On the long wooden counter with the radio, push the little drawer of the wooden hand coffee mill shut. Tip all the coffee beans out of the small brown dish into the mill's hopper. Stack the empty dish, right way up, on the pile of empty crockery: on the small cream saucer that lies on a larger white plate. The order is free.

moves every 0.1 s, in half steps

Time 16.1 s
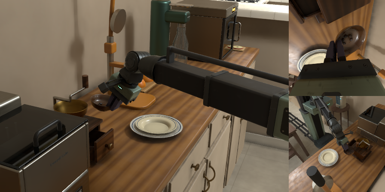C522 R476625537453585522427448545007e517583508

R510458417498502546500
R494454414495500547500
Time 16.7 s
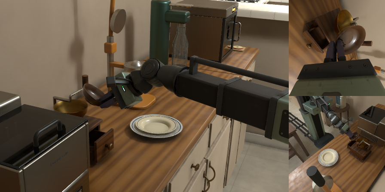C522 R469610510419556516458424549007e527583485

R415462452489494528500
R408468467485494523500
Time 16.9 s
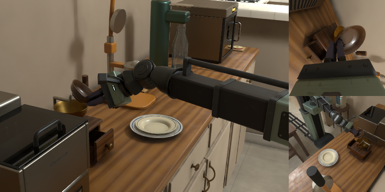C522 R460606505413548512464422551007e521583482

R404474484479496519500
R409484510466500513500
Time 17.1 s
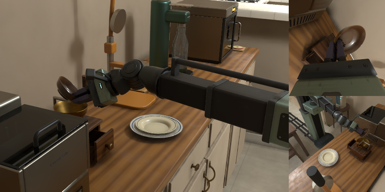C522 R450604503410542508469423556007e513583483

R424490525455504507500
R453490523449508507500
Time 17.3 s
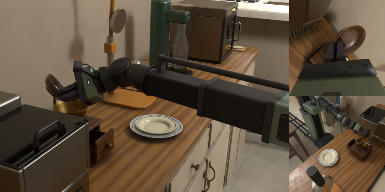C522 R441603505409541502472433569007e505583489

R480488510447512508500
R496486500450516509500
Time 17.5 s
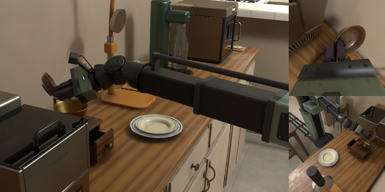C522 R439602506408539498477448582007e503583491

R501484497451518511500
R503482497451516511500
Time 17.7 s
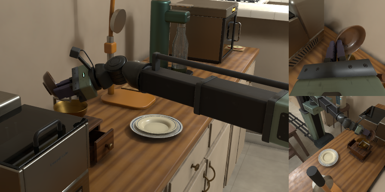C522 R439600506406535498485464592007e504583491

R502482499452516510500
R501482502456516509500
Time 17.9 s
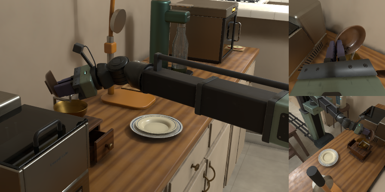C522 R439598506405531498492482598007e505583491

R503484501458516508500
R503484503461514509500
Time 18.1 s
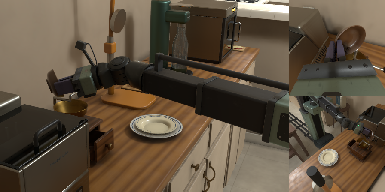C522 R439597506404528499498498600007e506583491

R504484505462514508500
R503484507462514508500
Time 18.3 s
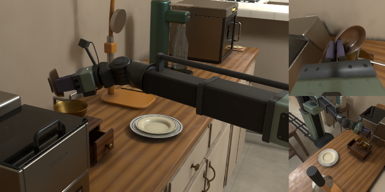C522 R440595507403524500503513599007e506583491

R503484507463512510500
R505484507465512509500
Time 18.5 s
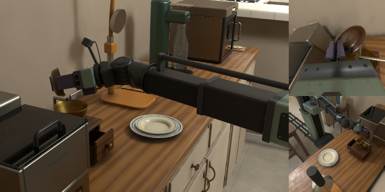C522 R440593508402521501507527596007e507583491

R505484507463512510500
R505484509463512510500
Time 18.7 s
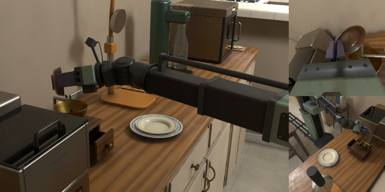C522 R441592508402518503511541591007e508583491

R506486510463512510500
R508484510461512511500
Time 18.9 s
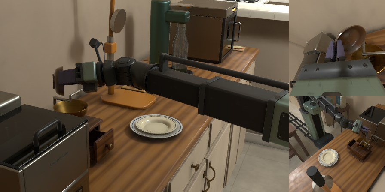C522 R441590509401515506513554583007e509583491

R508482510462512513500
R509482512465512514500
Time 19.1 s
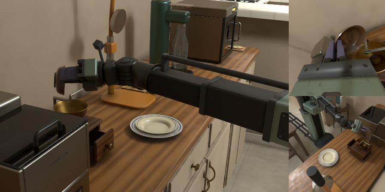C522 R442589510401511508514566574007e510583490

R509482512466510513500
R507486508474506510500
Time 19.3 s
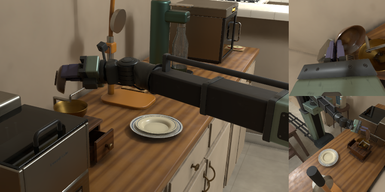C522 R443587512401508511513576564007e511583490

R504490505484504508500
R503492503491502505500
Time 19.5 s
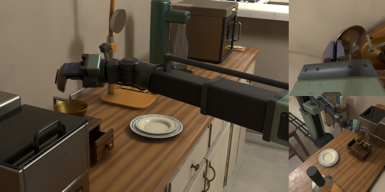C522 R444586512401505512511581558007e511583490

hold
hold
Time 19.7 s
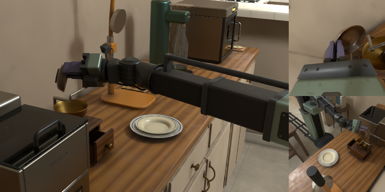C522 R444585513401505512511582557007e511583490

hold
R512496498511498500500
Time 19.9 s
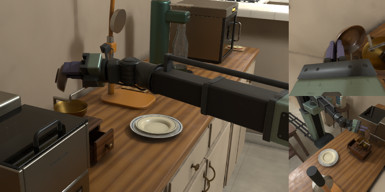C522 R444585512401504512511581558007e511583490

R528492494524496501500
R546490493539492502500
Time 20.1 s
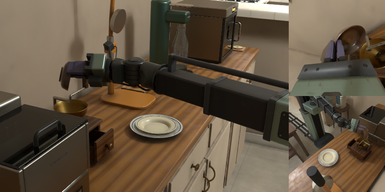C522 R448584512401503510509574567007e514583490

R562494493553490499500
R569508501559490492500
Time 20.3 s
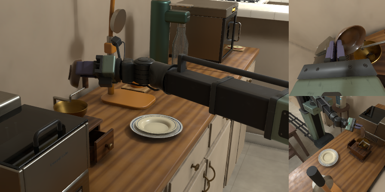C522 R455584511400502507507558582007e520583490

R571524511562490482500
R569544523557490471500
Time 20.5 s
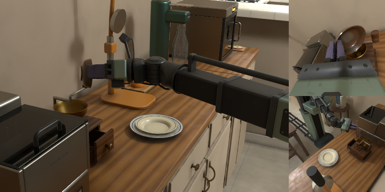C522 R463588513401509504507537593007e528583492

R566558532554490462500
R565566539552490456500
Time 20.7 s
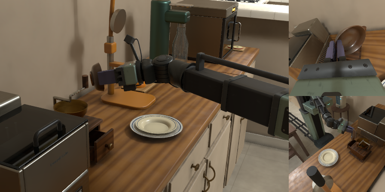C522 R470594517403522504508516598007e533583495

R562572544548490453500
R563572546546490452500
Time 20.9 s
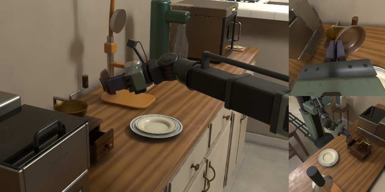C522 R477601521408538506505497600007e537583498

R565570550546488452500
R569564550548488451500
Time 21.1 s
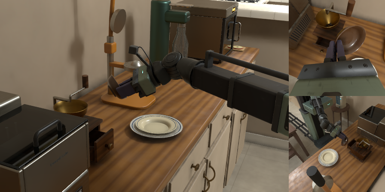C522 R485608527415552510498479598007e541583501

R572558552548486451500
R576550552548484453500
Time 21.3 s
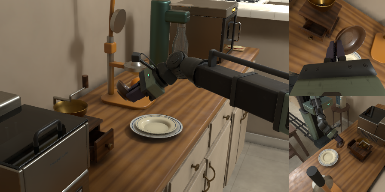C522 R493614532424564515487463592007e543583504

R576542552546484454500
R578536551546484452500
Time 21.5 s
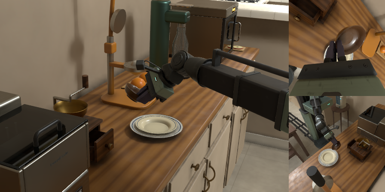C522 R501618538435572523474450583007e546583506

R578532551543484451500
R575530550536482449500
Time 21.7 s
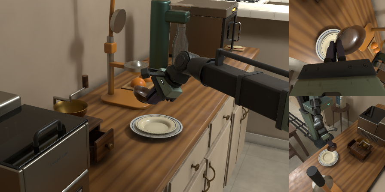C522 R510622543447579531459444572007e549583507

R569526546528484450500
R552518535517488461500
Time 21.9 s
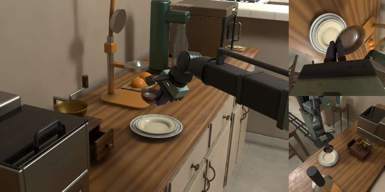C522 R517624548459584535445446564007e550583509

R534512526509492473500
R517506515505496485500
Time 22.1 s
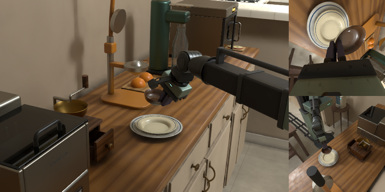C522 R520625550465586536439450561007e550583511

hold
hold
hold
